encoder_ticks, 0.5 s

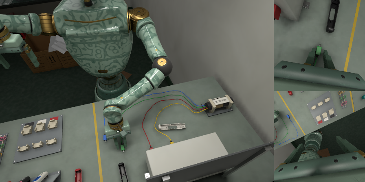R joints 136 51 -92 108 -111 136 -170, 408 -242 1183, 0 0 -100, 0 -100 0, 110. L joints 87 22 -99 80 78 -81 106, 618 124 825, 41 9 -91, 25 -97 2, 27. Torso joints 287. Base. Camera 925 220 1614, -63 -1 -78, 3 100 -4
3593,2633,996,3281,789,3598,112,110,3035,2298,923,2960,2939,1121,3258,27,287,0,0,2048

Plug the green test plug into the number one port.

3592,2633,996,3281,789,3597,112,110,3032,2291,906,2945,2929,1143,3257,27,288,0,0,2048
